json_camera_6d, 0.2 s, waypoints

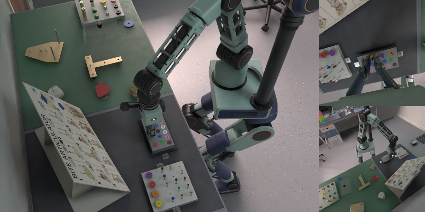R -31 97 1267, 1 60 80, -32 -76 57, 12. Base. Camera 1138, -1 -59 -80
{"arm": {"position": [-0.031, 0.097, 1.267], "rotation": [-0.949, 0.259, -0.182, -0.316, -0.761, 0.567], "gripper": 0.012}, "base": [0.000, 0.000, 0.000]}

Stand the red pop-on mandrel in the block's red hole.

{"arm": {"position": [-0.016, 0.094, 1.221], "rotation": [-0.950, 0.258, -0.177, -0.312, -0.760, 0.570], "gripper": 0.012}, "base": [0.000, 0.000, 0.000]}
